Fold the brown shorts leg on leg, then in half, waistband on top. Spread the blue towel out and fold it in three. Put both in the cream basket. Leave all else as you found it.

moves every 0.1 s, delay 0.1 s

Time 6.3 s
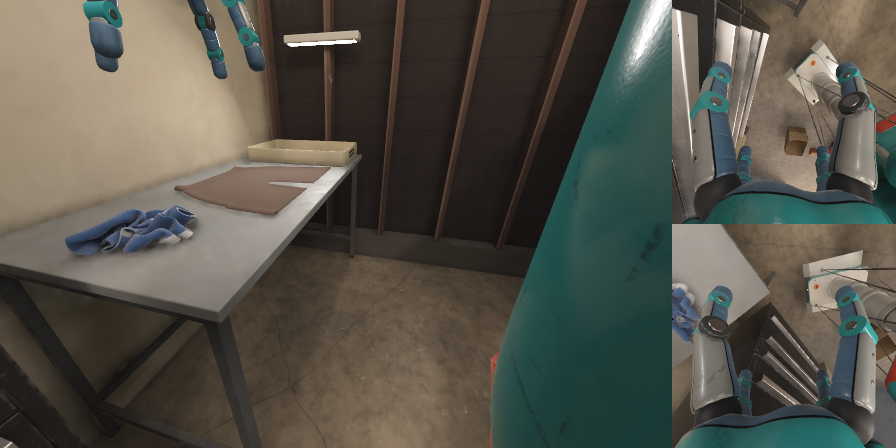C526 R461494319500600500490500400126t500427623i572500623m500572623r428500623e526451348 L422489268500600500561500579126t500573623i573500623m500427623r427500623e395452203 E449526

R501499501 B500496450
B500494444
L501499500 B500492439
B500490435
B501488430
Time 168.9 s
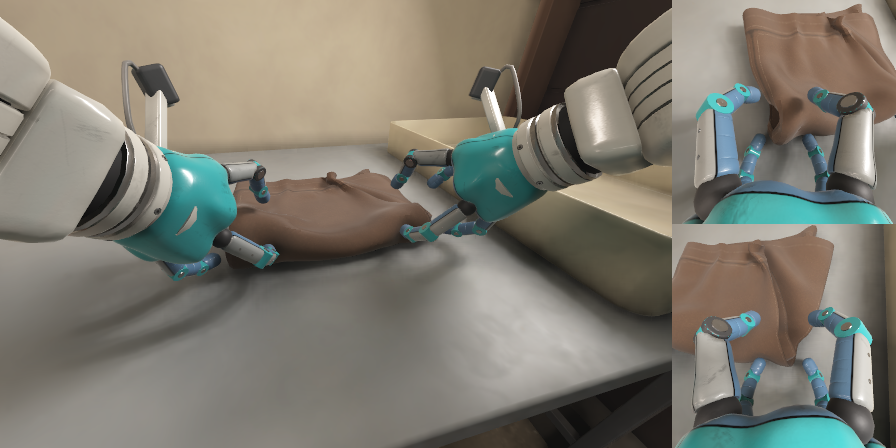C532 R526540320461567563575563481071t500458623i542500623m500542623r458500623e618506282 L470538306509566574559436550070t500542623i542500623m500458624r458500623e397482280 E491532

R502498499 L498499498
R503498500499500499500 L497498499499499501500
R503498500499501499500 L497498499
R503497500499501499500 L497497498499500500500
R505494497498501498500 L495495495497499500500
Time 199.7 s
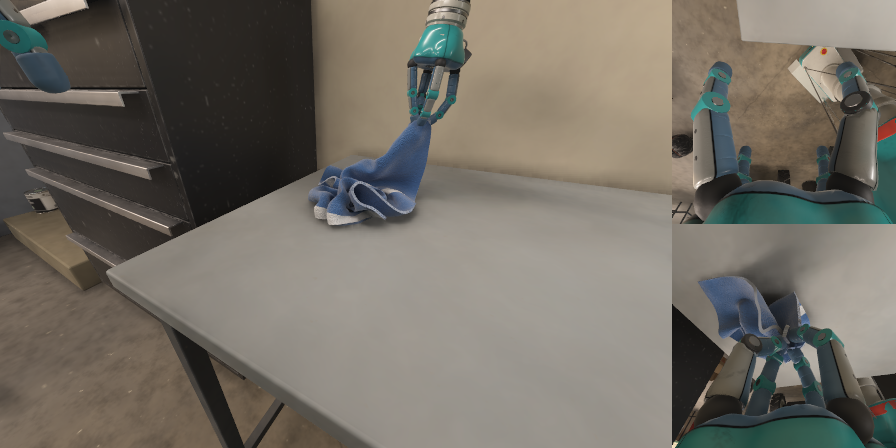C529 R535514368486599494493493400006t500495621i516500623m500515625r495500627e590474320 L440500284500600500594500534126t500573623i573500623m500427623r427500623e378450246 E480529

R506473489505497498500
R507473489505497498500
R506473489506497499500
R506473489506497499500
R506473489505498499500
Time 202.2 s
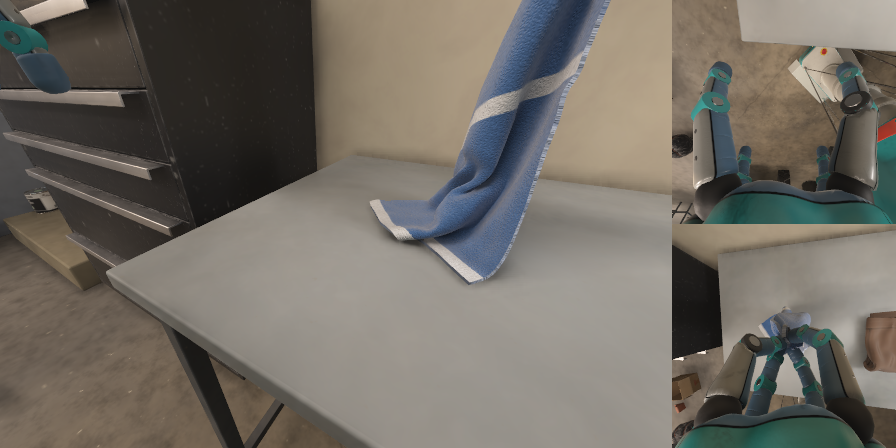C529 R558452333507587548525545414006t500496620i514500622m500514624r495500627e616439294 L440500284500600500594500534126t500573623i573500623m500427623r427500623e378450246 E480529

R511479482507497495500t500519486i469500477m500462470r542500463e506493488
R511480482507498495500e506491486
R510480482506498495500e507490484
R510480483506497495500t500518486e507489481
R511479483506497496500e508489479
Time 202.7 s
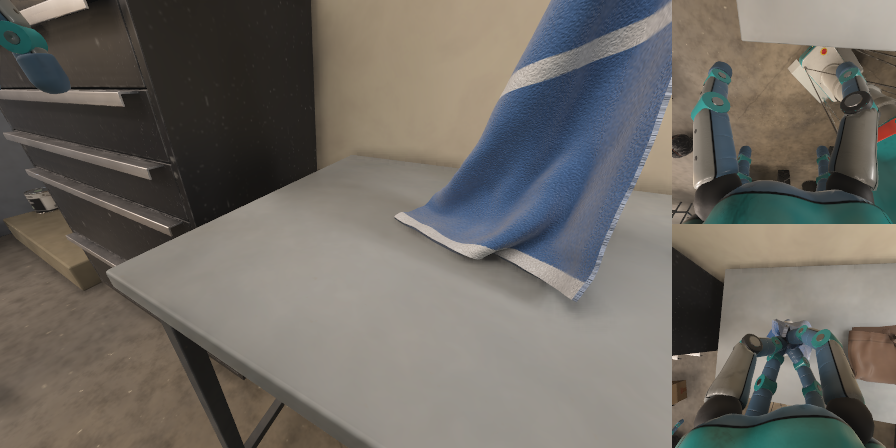C529 R564441324512580559534553422005t500496620i514500622m500514624r496500627e619435287 L440500284500600500594500534126t500573623i573500623m500427623r427500623e378450246 E480529

R510481483506498496500e508491480
R506488489504499497500e504494487
hold
hold
hold
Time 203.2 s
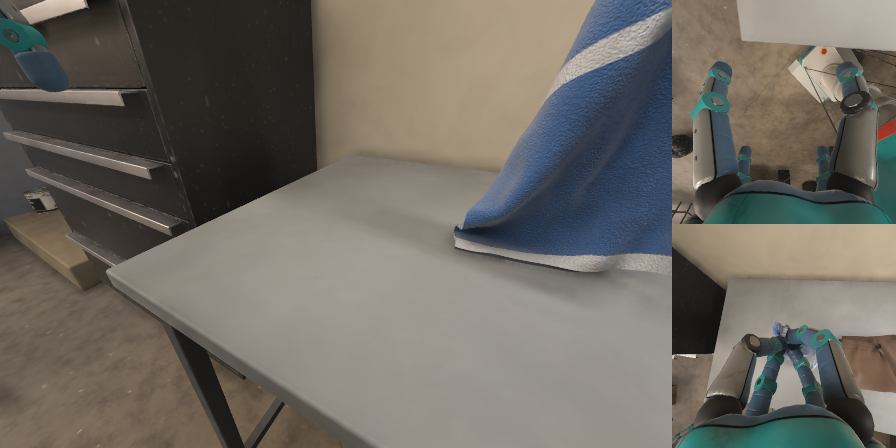C529 R567435319514575565539556427005t500496620i514500622m500514624r496500627e622430279 L440500284500600500594500534126t500573623i573500623m500427623r427500623e378450246 E480529

hold
hold
hold
hold
R500498499
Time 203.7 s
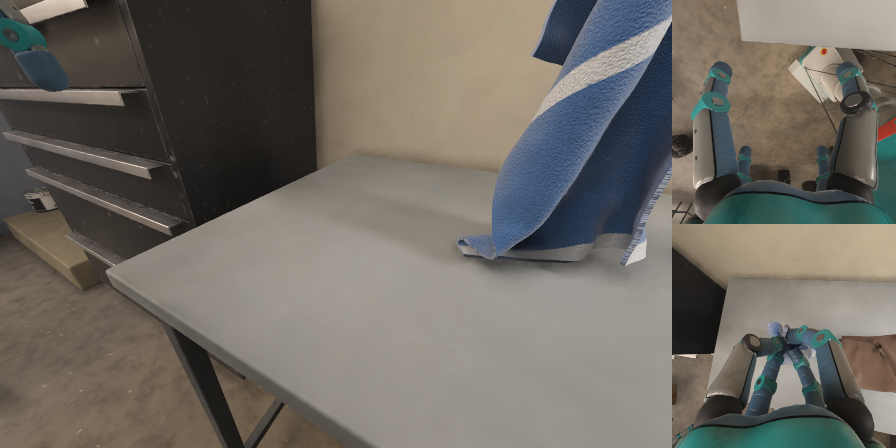C529 R567435319514575565539556427005t500496620i514500622m500514624r496500627e622430279 L440500284500600500594500534126t500573623i573500623m500427623r427500623e378450246 E480529

R499498500 B500500499
R499498500501499500500 L501499500 B500500497
L502499501 B500500495
R500499499 L502499501500501500500 B500500494
R499499499 L502498500 B500500493
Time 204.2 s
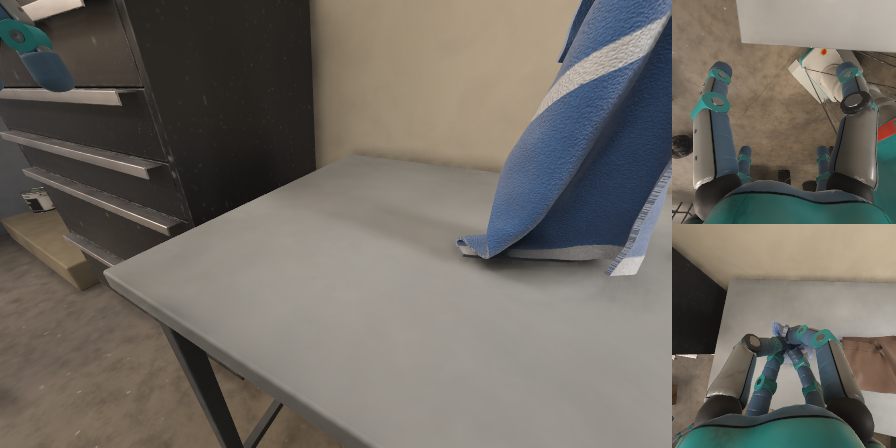C529 R566435319513575565539556427005t500496620i514500622m500514624r496500627e622430279 L440500284500600500594500534126t500573623i573500623m500427623r427500623e379450246 E480529

R498498500500499500500 L503498500 B500499491
R497498501 L503499500500501500500 B500499490
R496499502500499500500 L502499501 B500499489
R494499502500498500500 L502499500 B500498489
R494498503500498500500 L502499500 B500498488
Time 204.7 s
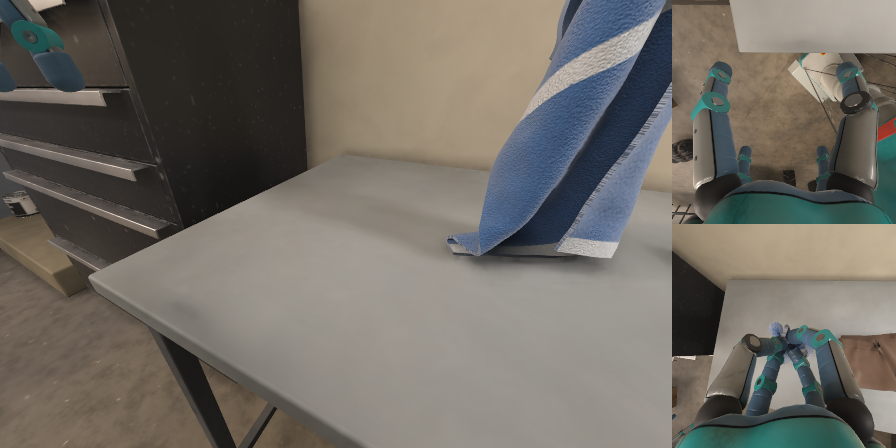C529 R565435321512575565540556428005t500496620i514500622m500514624r496500627e621430280 L441500285500600500594500533126t500573623i573500623m500427623r427500623e380450246 E480529

R493498503500498500500 L502498500 B500497487
R493499503500498500500 L502498500500501500500 B500497485
R492499504500497500500 L503499500 B500496485
R491498505500497500500 L503499501 B500496484
R490498505500497500500 L503499501 B500495483
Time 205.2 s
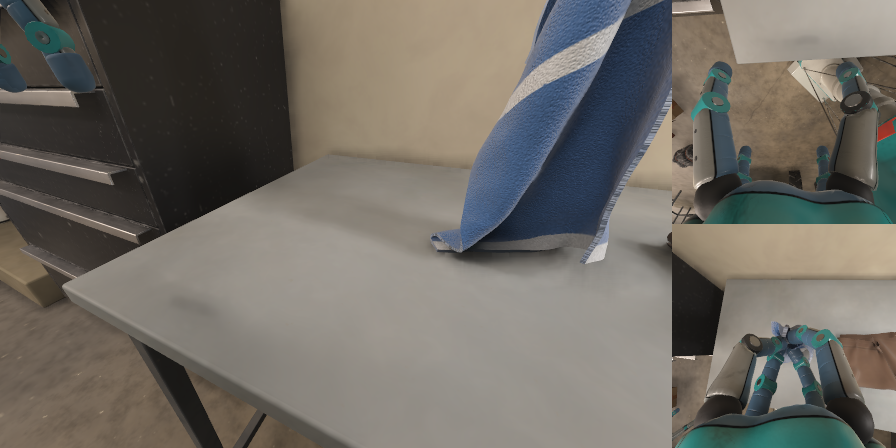C529 R560435323509575565544556430005t500496620i514500622m500514624r496500627e619429282 L443500285500600500595500532126t500573623i573500623m500427623r427500623e380451247 E480529

R490499504500497500500 L503498500 B500494482
R490499505501497500500 L502498500 B500494482
R489498505501496500500 L502499500 B500493482
R487498505500496500500 L502499500501501500500 B499492481
R487499505500497500500 L503499500 B499491480
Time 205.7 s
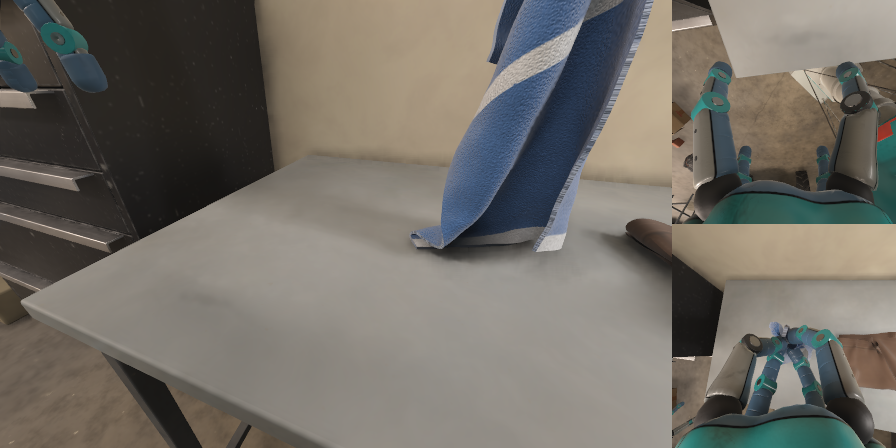C529 R554435327505575566548556433005t500496620i514500622m500514624r496500627e615427284 L444500286500600500595500532126t500573623i573500623m500427623r427500623e381451248 E480529

R487499505500496500500 L504498500 B500490477
R488498505500496500500 L504498501 B500490478
R485499507500496500500 L502499502 B499489480
R483498506500496500500 L501499500 B499488478
R485498503501496500500 L503498499 B499487476
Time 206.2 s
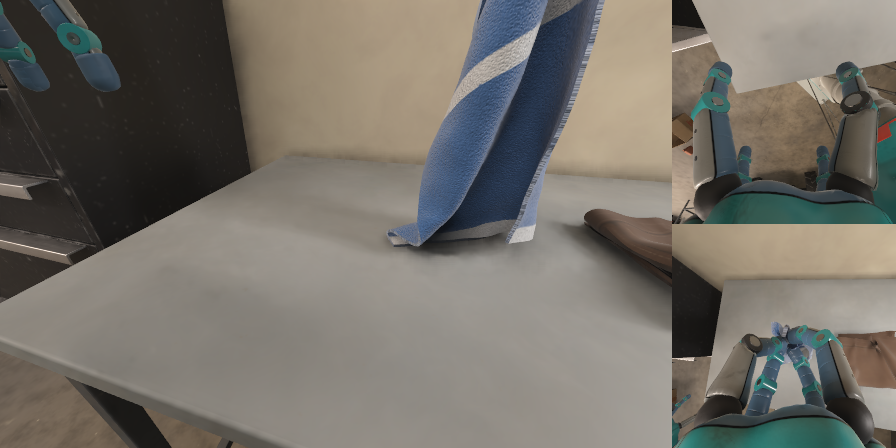C529 R546435331500575566553556436005t500496620i514500622m500514624r496500627e611425288 L445500287500600500595500531126t500573623i573500623m500427623r427500623e383450249 E480529

R485499504501495501500 L504499500500501500500 B499486477
R483499506500495500500 L503499501 B499485477
R482498505500495500500 L502499500 B499484477
R482498504500495500500 L502499500 B498483477
R483498503500495500500e490494503 L503499499 B498482477
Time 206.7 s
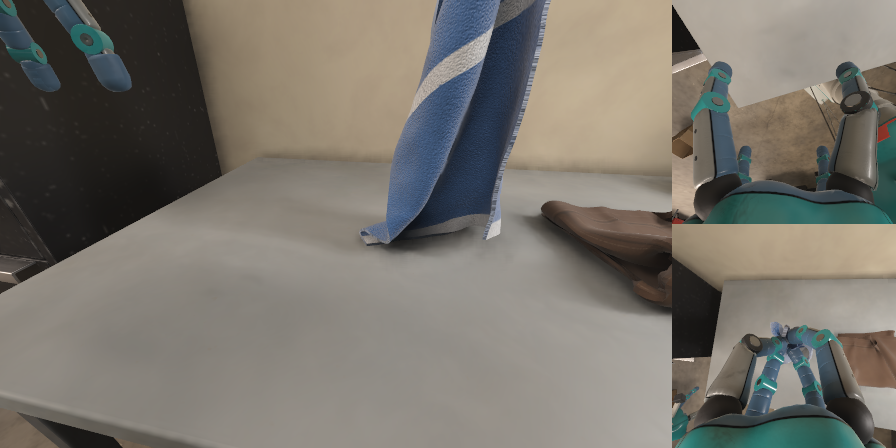C529 R536435334494575566558556441005t500496620i514500622m500514624r496500627e605423291 L446500287500600500595500530126t500573623i573500623m500427623r427500623e384451250 E480529

R483498502501496500500 L503498499 B498481474
R484498503501496501500 L504498501 B498480475
R482500505500495500500 B498479476
R482498503500495500500 L502499500 B498478475
R481498502500495500500 B498477477
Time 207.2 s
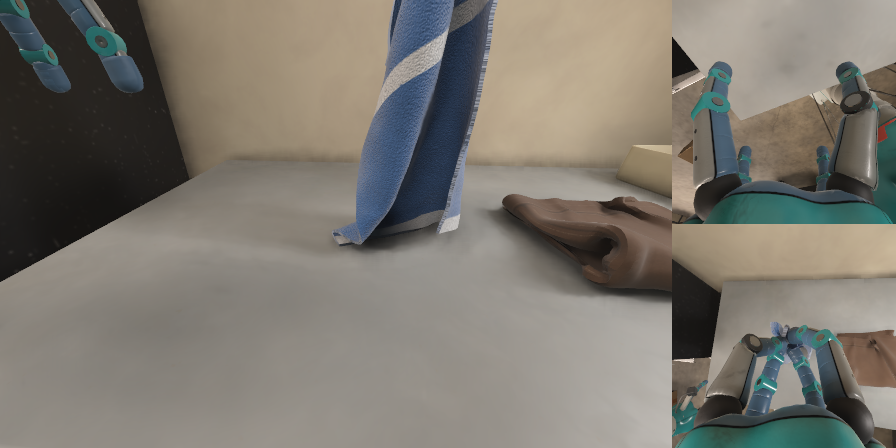C529 R526435336488575565563556447005t500496620i514500622m500514624r496500627e599421294 L448500288500600500595500530126t500573623i573500623m500427623r427500623e385451251 E480529

R480498501500495500500 L502498499 B498476477
R481499502500495500500 B498475478
R482499501500495500500 L502499500 B497474478
R482498500500495500500 L502499500 B497473478
R483498499501495500500 L503498499 B497472474
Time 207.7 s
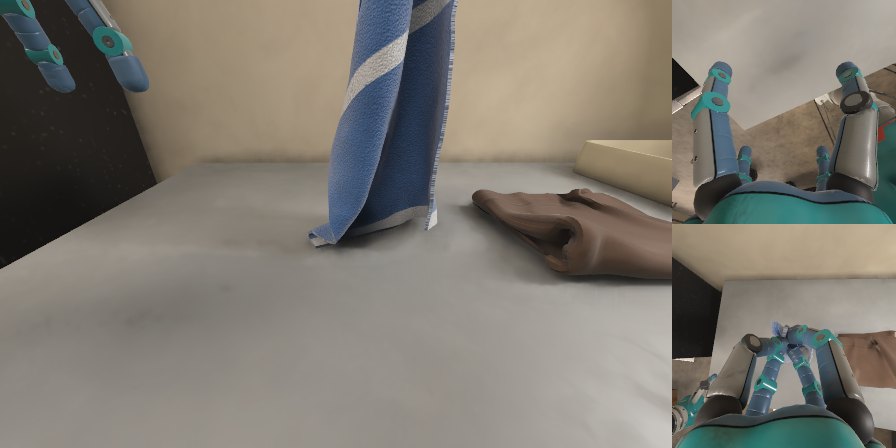C529 R515435338482575563568556452005t500496620i514500622m500514624r496500627e592419297 L449500288500600500595500530126t500573623i573500623m500427623r427500623e385450252 E480529

R485498500501496501500 L505498500 B497471477
R483500501500496500500 B497470479
R482498498500495500500 L501499499 B497469478
R483498498500495500500 L501499498500499500500 B497468481
R483499499500495500500 B496467481
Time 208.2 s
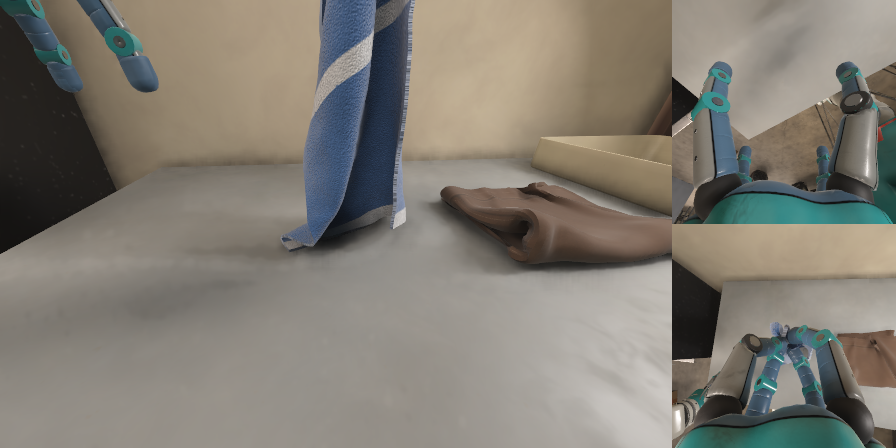C529 R505435338476575562572556459005t500496620i514500622m500514624r496500627e586419299 L450500289500600500595500531126t500573623i573500623m500427623r427500623e386450253 E480529

R484498498500496500500 L502499499 B496466481
R486498497501496500500 L503498499 B496465477
R489498498501496501500 L504498501 B496464480
R486499499500496500500e490497500 L501499500 B496463483
R484498497500496500500 B496463482
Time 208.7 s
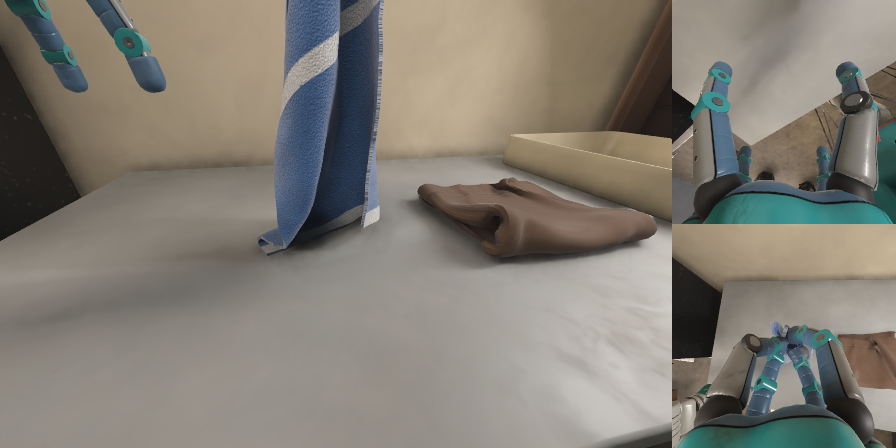C529 R497435338471575560575557465005t500496620i514500622m500514624r496500627e580418300 L451500289500600500595500531126t500573623i573500623m500427623r427500623e387450253 E480529

R486497496500496500500 L501498498 B496461485
R487499497500497500500 L501498499500499500500 B496461487
R488499497500497500500 B496460485
R490498497500497500500 L501499498 B495459487
R490498497500497500500 B495458489
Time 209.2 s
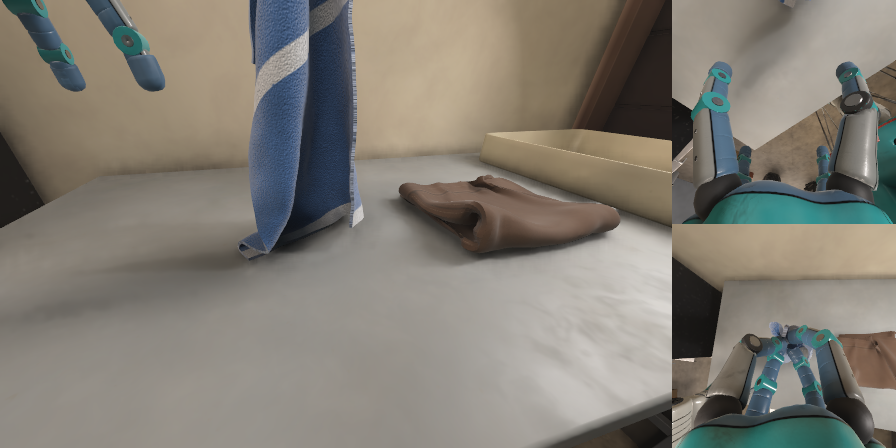C529 R489435337468575558577556470005t500496620i514500622m500514624r496500627e575418301 L451500288500600500595500532126t500573623i573500623m500427623r427500623e387450254 E480529

R490498496501497500500 L501499499 B495458486
R494498498 L502499501 B496458487
R494499498500498500500 B496457488
R493498497500498500500 L501498498 B496456493
R490499496500497500500 L498498497500499500500 B495456494
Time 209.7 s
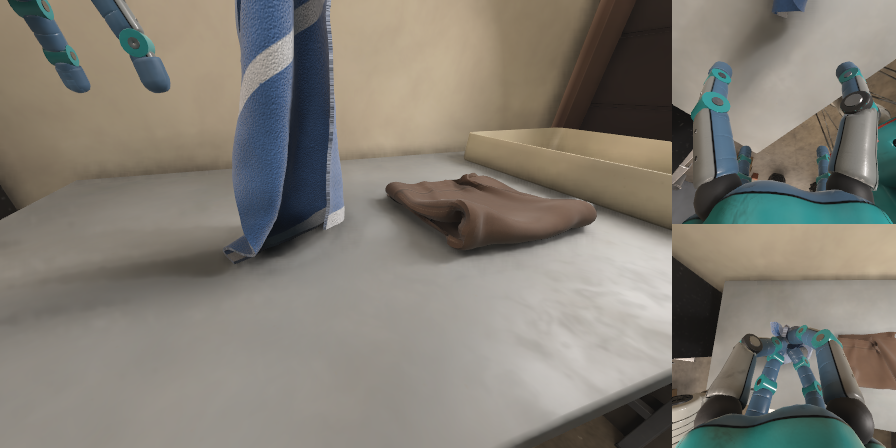C529 R484435336465575556578556473005t500496620i514500622m500514624r496500627e571417301 L452500289500600500595500532126t500573623i573500623m500427623r427500623e388450255 E480529

R492498497 B496456492
L501499499 B496456489
R501498499 L503499500 B497455495
R496499497500499500500 L499499497500499500500
R495498497 B497455499
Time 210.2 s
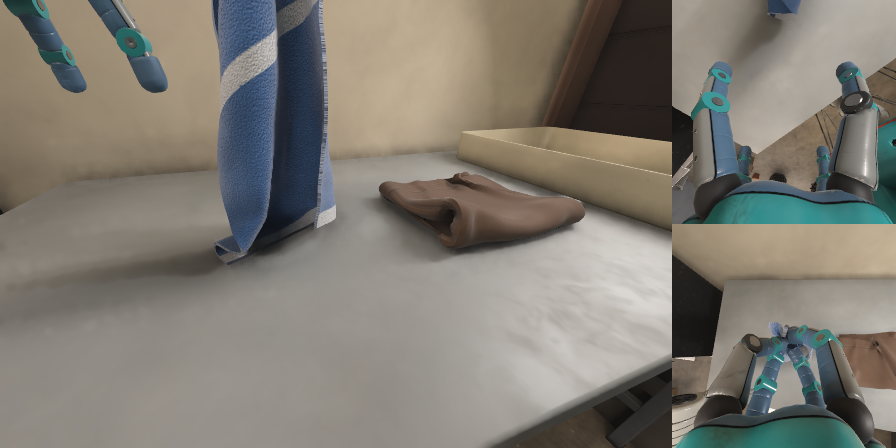C529 R482435335464575555579556475005t500496620i514500622m500514624r496500627e569418302 L451500288500600500594500533126t500573623i573500623m500427623r427500623e387450254 E480529

R496498498500498500500 L498498497500499500500
R497498498
R500498499501500500500
R502499500 L501499500
hold
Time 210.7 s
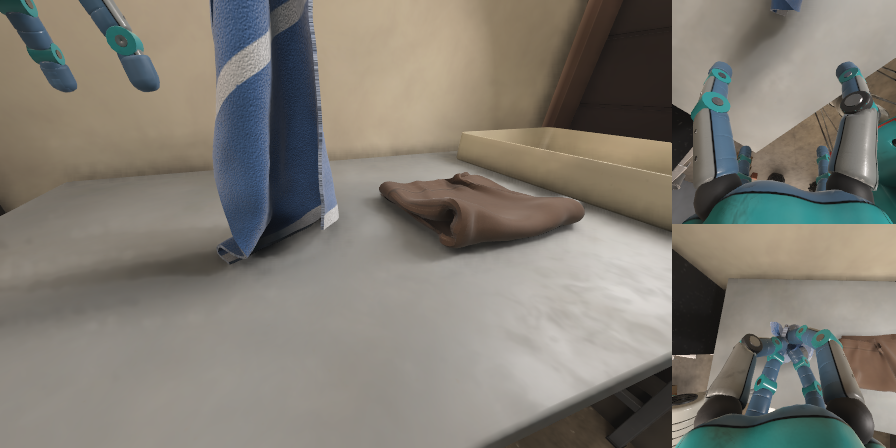C529 R480435335463575555579556477005t500496620i513500622m500514624r496500627e568418302 L451500288500600500594500534126t500573623i573500623m500427623r427500623e387450254 E480529

R501498497
R499498497 L500498498
R498498499 L499499499
R498499500
hold
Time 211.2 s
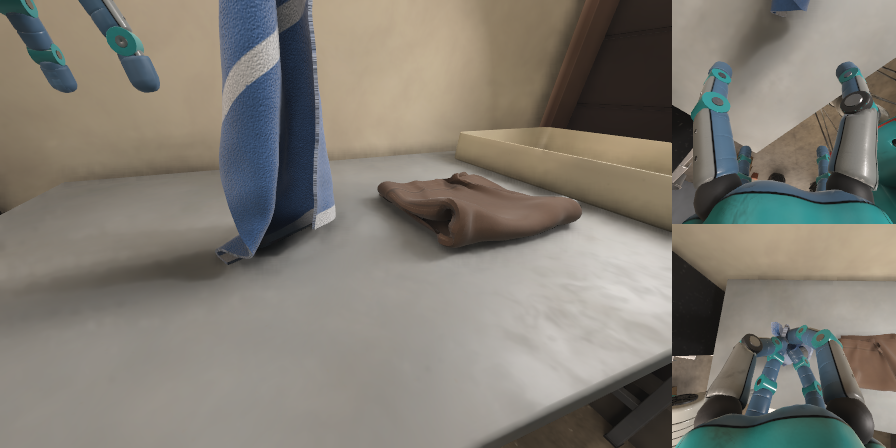C529 R480435335463575555579556477005t500496620i514500622m500514624r496500627e568418302 L450500288500600500594500534126t500573623i573500623m500427623r427500623e387450254 E480529

R501498499 B500500500
hold
hold
R503498497 L502498499 E500499
E511485
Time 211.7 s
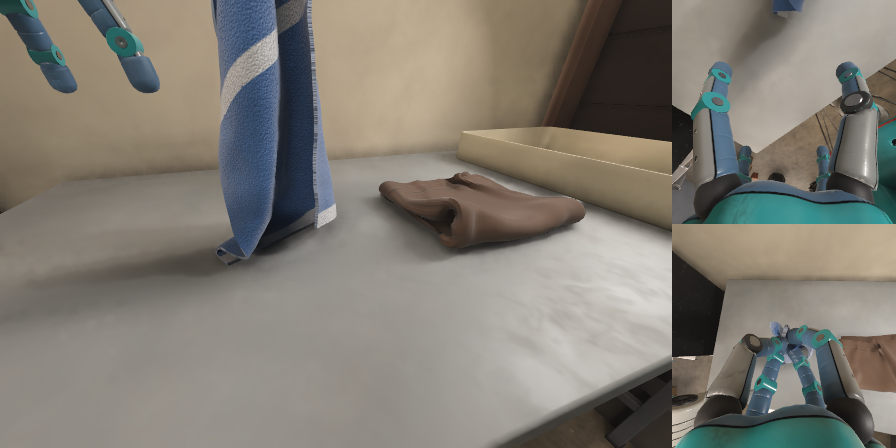C529 R480435335463575555579556477005t500496620i513500622m500514624r496500627e568418301 L450500288500600499594500534126t500573623i573500623m500427623r427500623e387450253 E480529

R500498498 E532459
L499499500 E555430
R499499500 E569413
E566416
E546441
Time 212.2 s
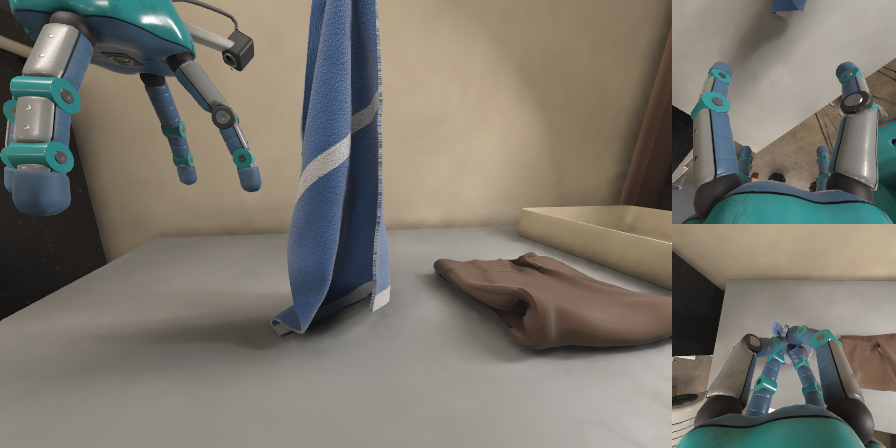C512 R505442336476575562572556459005t500496620i514500622m500514624r496500627e583424284 L466507297500600500599500512126t500573623i573500623m500427623r427500623e396457279 E493512

hold
hold
hold
L500499499
hold
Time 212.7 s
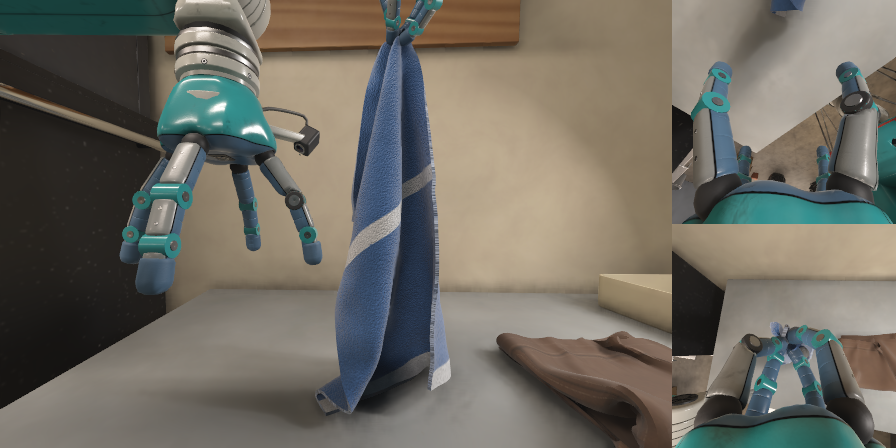C503 R517445336484575564567556451005t500496620i513500622m500514624r496500627e589428275 L474510301500600500600500500126t500573623i573500623m500427623r427500623e402460291 E500503

hold
hold
hold
hold
hold
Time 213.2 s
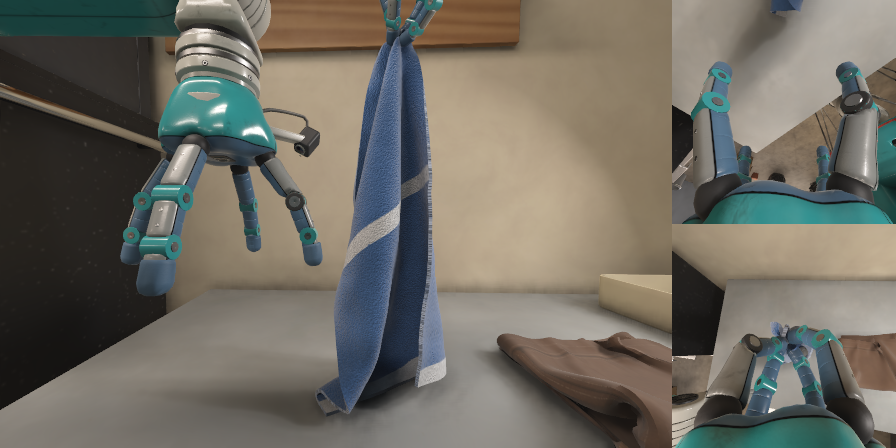C503 R518445336484575564567556451005t500496620i514500622m500514624r496500627e589428275 L474510301500600500600500500126t500573623i573500623m500427623r427500623e403460292 E500503

hold
hold
hold
hold
hold
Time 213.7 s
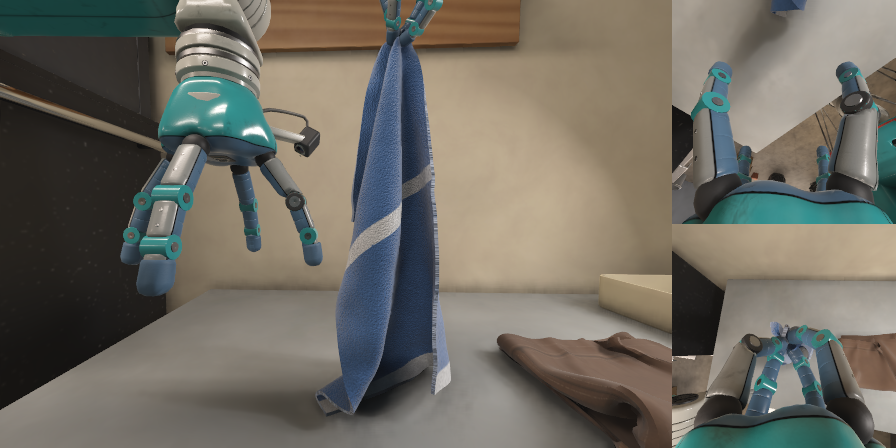C503 R518445336484575564567556451005t500496620i513500622m500514624r496500627e589428275 L474510301500600500600500500126t500573623i573500623m500427623r427500623e403460292 E500503

hold
hold
hold
hold
hold
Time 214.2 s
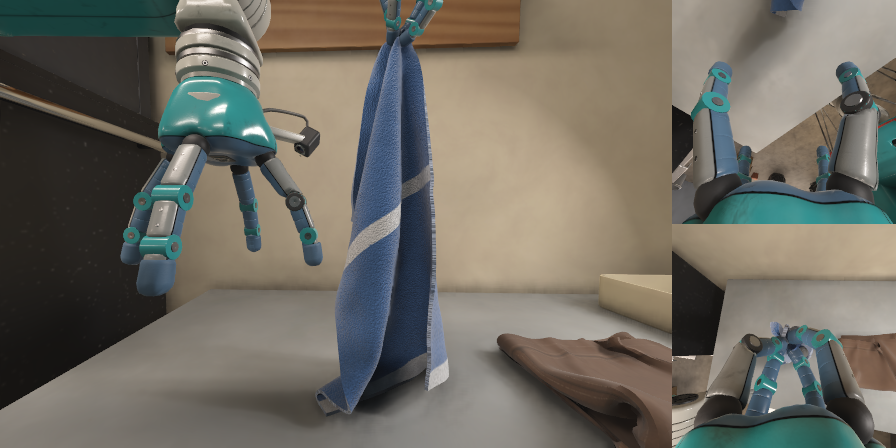C503 R518445336484575564567556451005t500496620i513500622m500514624r496500627e589428275 L474510301500600500600500500126t500573623i573500623m500427623r427500623e403460291 E500503

hold
hold
hold
hold
hold
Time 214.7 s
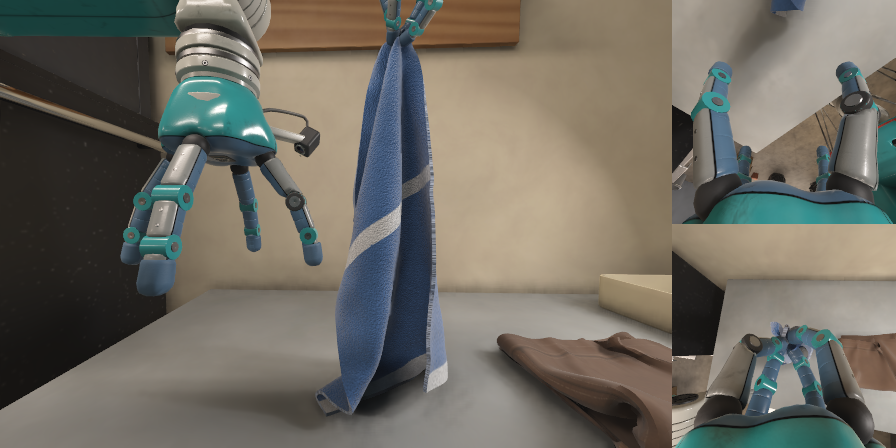C503 R518445336484575564567556451005t500496620i514500622m500514624r496500627e589428275 L474510301500600500600500500126t500573623i573500623m500427623r427500623e403460292 E500503

hold
hold
hold
hold
hold
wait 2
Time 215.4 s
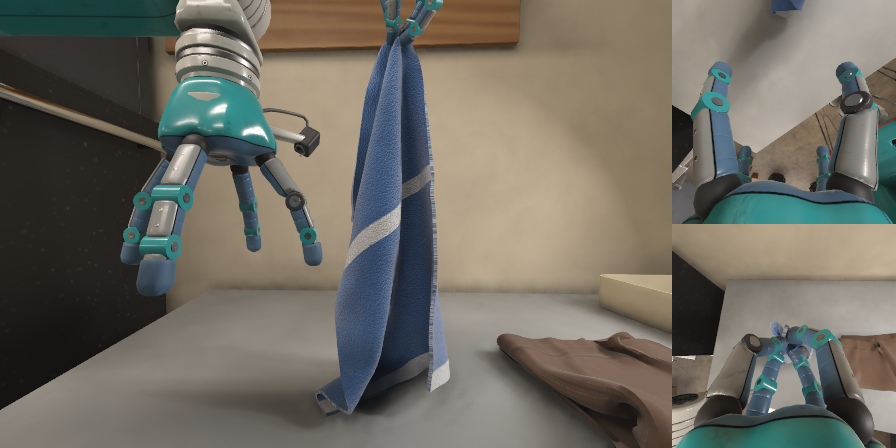C503 R518445336484575564567556451005t500496620i513500622m500514624r496500627e589428275 L474510301500600500600500500126t500573623i573500623m500427623r427500623e403460292 E500503

hold
hold
L500499504499498497500t500491500i492500500m500508500r508500500
L500499508499496495500t500487500i488500500m500512500r512500500
L501499511498495493500t500488500i489500500m500512500r511500500
